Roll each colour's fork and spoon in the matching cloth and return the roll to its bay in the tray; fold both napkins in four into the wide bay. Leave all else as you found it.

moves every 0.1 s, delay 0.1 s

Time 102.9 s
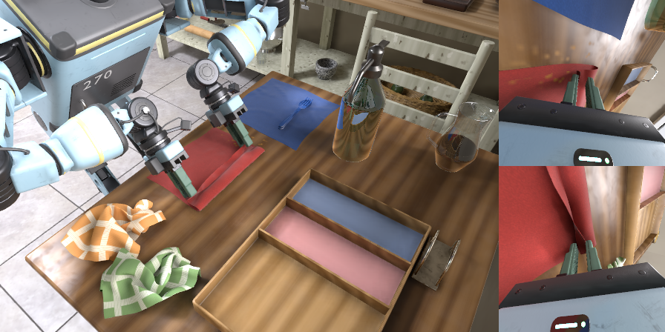C545 R466668394550577460561436453016e387617358 L498668436551577461561436453016e517606516

R499499501 L499499501
R498497502 L498497502
R496494503 L496494503
R494492504 L494491505
R492489506 L492488506
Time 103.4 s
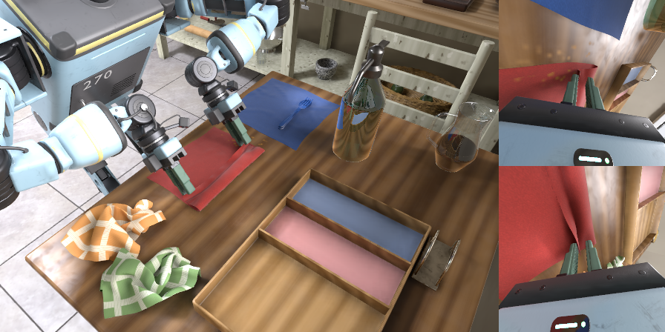C545 R464666395550577461561436453016e387616358 L497667437551577461561436453016e517605516

R491487508 L490487507
R490489508502500503500e500490499 L489490508502500503500
R489493508505500506503e499490499 L489493509505500506503
R489496508507500508500e498494499 L489496509507500508500
R489499509507500509500e500495500 L489499508507500509500e501493502
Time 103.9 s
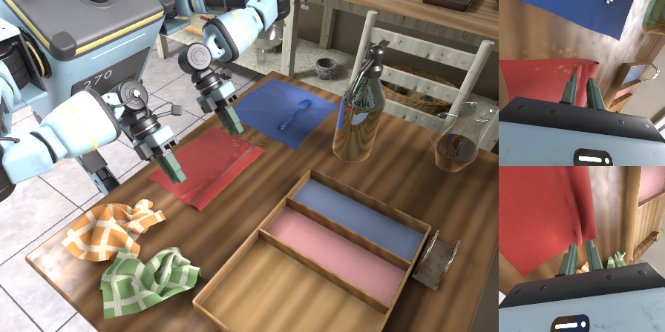C545 R459661399546581464564442450019e386612358 L491661442546581464564442450019e517602517

R489499509507500510500 L489500508507500510500
R489499509508500510500 L489499509508500510500
R489499509508500510500 L489498509508500510500
R489499509508500510503 L489498508508500510503
R489498509508500509500 L489499508507500510500
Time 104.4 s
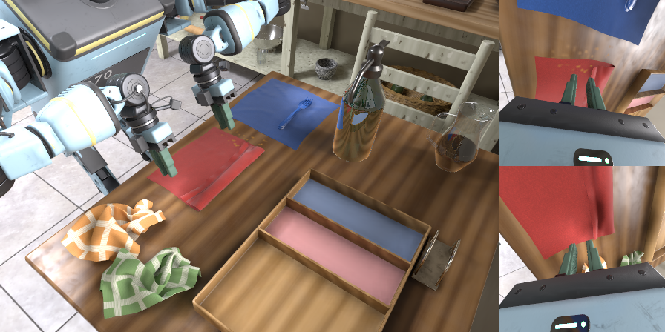C545 R453660404529593477574463444019e386610358 L485660447530593477573462443020e518599518

R489498509507501509500 L489499509507500510500
R488499509507501510500 L489499509508500509500
R488500509508500510500 L488500509508500509500
R488503509508500509500 L487503509507500510500
R488507509507500509500 L487507510507500509500
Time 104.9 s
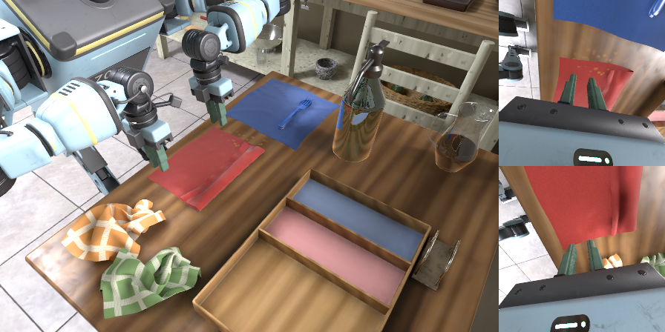C545 R446660409512599491578485439022e387610358 L479660451512599491578485439022e518600519

R489508509506500508500 L489508509506500507500e501504500
R490507508505500506500e501502500 L491507507505500506500e499504500
R493505505503500504500 L494505505503500504500e500503500
R496503503501500502500 L496503503502500502500
R498503502501500501500 L498502502501500501500
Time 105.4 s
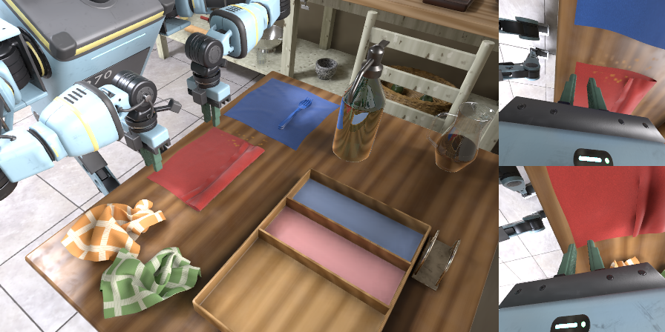C545 R441663413500600499579499439022e387611358 L474663455501600500579499438022e518602519

hold
hold
hold
hold
hold
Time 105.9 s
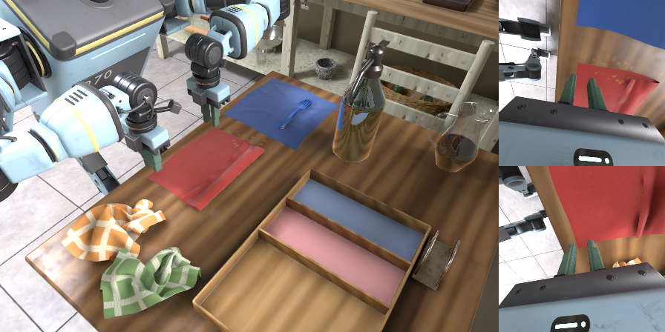C545 R441664413500600500579500439022e387612358 L473664456500600500579500438022e518603519

R501499499
hold
hold
hold
R501501500 L500501500
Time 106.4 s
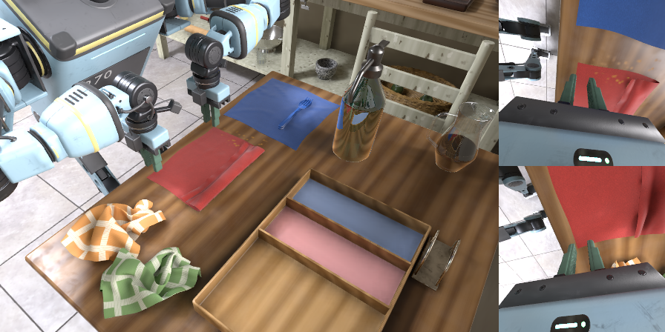C545 R441664413500600500579500439022e387612358 L473664456500600500579500438022e518603519

R501502500 L501502499
R502504500 L501504498
R503506499 L502505498
R503508498 L502507498
R503509498 L502509498
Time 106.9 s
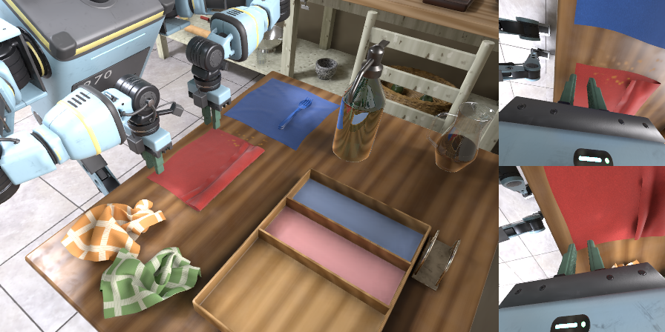C545 R442666413500600500579500439022e387613358 L474666455500600500579500439022e518604518

R502510499 L501510499
R501510500 L501510500
R500509500 L501509500
R500507500 L500507500
R500504500 L500505500
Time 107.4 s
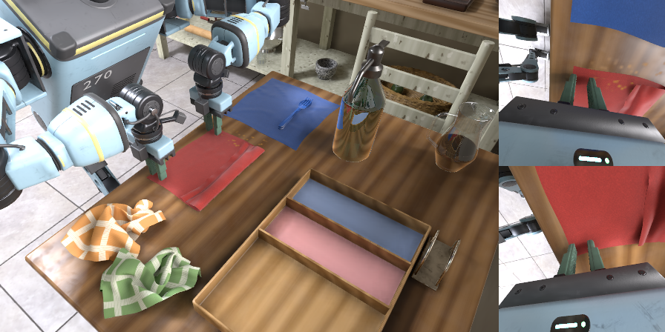C545 R443671412500600500579500439022e387616359 L475671455500600500579500438022e518607518

R500502500 L500503499
hold
R500501500
hold
hold
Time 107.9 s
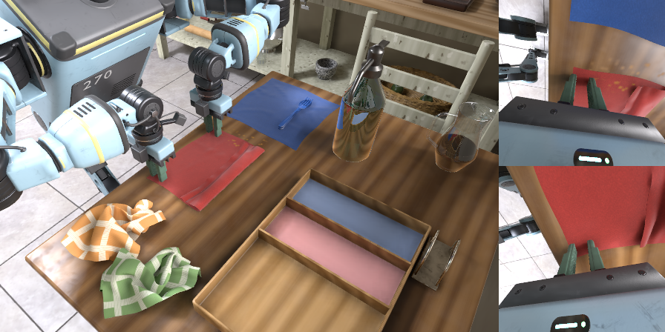C545 R443672412500600500579500439022e387616359 L475672454500600500579500439022e518608518

L500501500
R500501500
R500502500 L500502500
hold
hold
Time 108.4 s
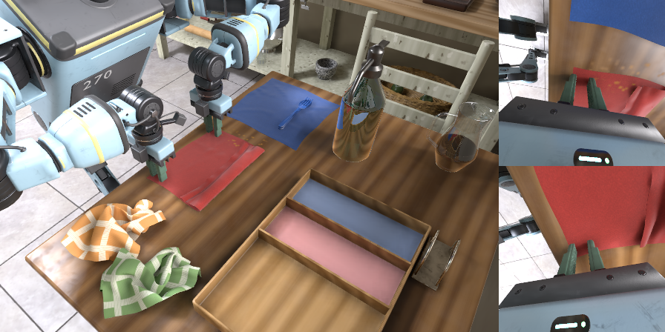C545 R443672412500600500579500439022e387616359 L475672454500600500579500438022e518608518

hold
R500502500500500500496 L500503500500500500496
hold
L500502500
R500503500
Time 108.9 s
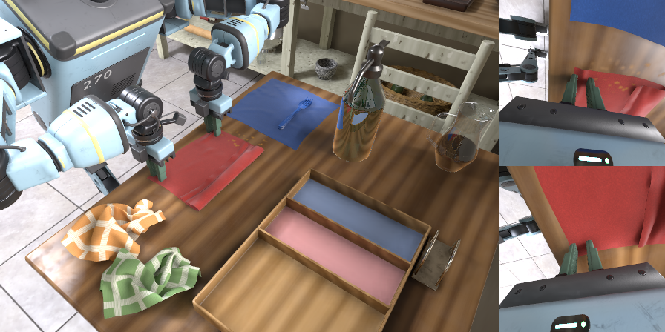C545 R443672412500600500579500439018e387616359 L474672454500600500579500438018e518608518

R500503500500500500496 L500502500500500500496
R500502500
hold
L500503500
R500502500500500500496 L500503500500500500496
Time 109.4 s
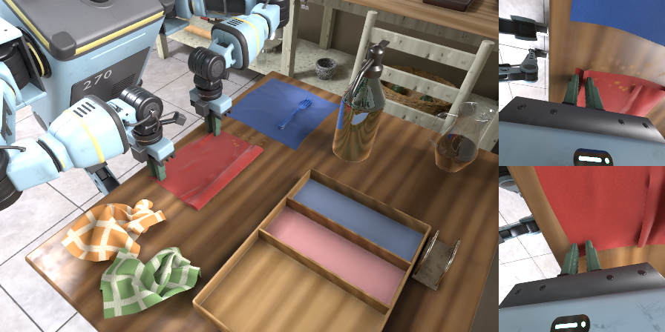C545 R443672412500600500579500439014e387616359 L474672454500600500579500438014e518608518

L500502500
L501502500
R500503500
R500503500500500500497 L501503500500500500497
R500502500500500500506
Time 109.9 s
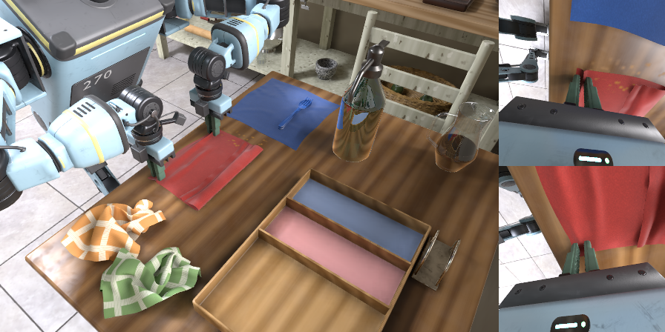C545 R443672412500600500579500439007e387616359 L474672454500600500579500438004e518608518

L501502500500499500504
hold
R500503499500500501497 L500502500500500500497
hold
R500502500 L501503500501500500505
